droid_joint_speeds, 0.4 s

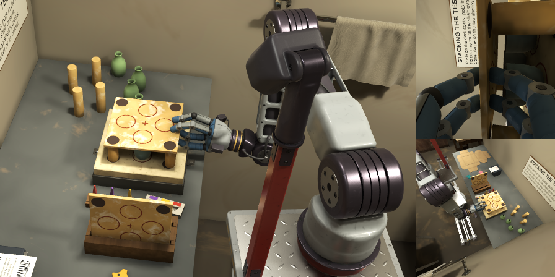R joints -8 78 108 107 100 -7, 683 303 893, 18 97 14, 3 13 -99, 1, tips 19 -8 146, 18 9 145, -18 9 146, -18 -8 146. Torso joints 511. Base. Camera -505 446 2054, 70 -14 -70, -10 -99 9

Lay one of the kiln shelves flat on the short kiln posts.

[0.00, 0.01, -0.01, 0.01, -0.02, 0.02, 0.98, 0.000, -0.075, 0.048, 0.000, 0.091, 0.058, 0.000, 0.093, 0.056, 0.000, -0.103, 0.080, 0.000, 0.000, 0.000, 0.000]
